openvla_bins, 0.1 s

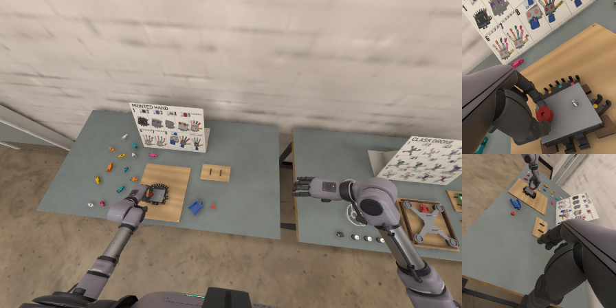R 318 172 628, -1 39 92, -96 -26 11, 96, tips 15 -12 123, 26 105 124, 5 106 125, -16 106 122, -40 102 103. L -461 228 875, 0 39 92, 5 92 -39, 9, tips 14 -30 124, 22 -62 125, 5 -45 63, -12 -43 56, -28 -40 51. Base. Camera 944, 0 -39 -92

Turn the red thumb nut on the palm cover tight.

128 128 128 128 128 128 255 128 128 128 128 128 128 128 128 128 128 128 128 128 128 128 128 128 128 128 138 153 0 128 128 128 128 128 128 128 128 128 128 128 128 128 128 128 128 128 128
